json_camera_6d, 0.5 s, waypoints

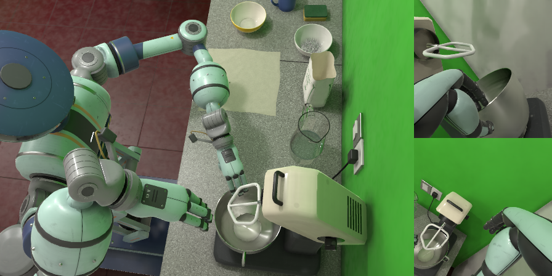R -59 134 745, 7 43 90, 99 10 -13, 96, tips 15 -12 123, 21 106 124, 4 106 125, -13 107 122. L 81 155 1225, 22 77 60, -27 -55 79, 27, tips 15 -26 124, 21 -68 126, 4 -67 126, -13 -67 122. Camera 1360, -7 -43 -90
{"right": {"position": [-0.059, 0.134, 0.745], "rotation": [0.148, -0.898, 0.416, 0.986, 0.103, -0.128], "gripper": 0.096, "thumb": [0.015, -0.012, 0.123], "index": [0.021, 0.106, 0.124], "middle": [0.004, 0.106, 0.125], "ring": [-0.013, 0.107, 0.122]}, "left": {"position": [0.081, 0.155, 1.225], "rotation": [-0.936, 0.339, -0.090, -0.274, -0.545, 0.792], "gripper": 0.027, "thumb": [0.015, -0.026, 0.124], "index": [0.021, -0.068, 0.126], "middle": [0.004, -0.067, 0.126], "ring": [-0.013, -0.067, 0.122]}}

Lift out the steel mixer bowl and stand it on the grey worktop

{"right": {"position": [-0.059, 0.133, 0.745], "rotation": [0.147, -0.897, 0.416, 0.986, 0.103, -0.128], "gripper": 0.096, "thumb": [0.015, -0.012, 0.123], "index": [0.021, 0.106, 0.124], "middle": [0.004, 0.106, 0.125], "ring": [-0.013, 0.107, 0.122]}, "left": {"position": [0.084, 0.169, 1.250], "rotation": [-0.933, 0.347, -0.092, -0.280, -0.543, 0.792], "gripper": 0.009, "thumb": [0.015, -0.034, 0.124], "index": [0.021, -0.057, 0.126], "middle": [0.004, -0.056, 0.126], "ring": [-0.013, -0.056, 0.122]}}
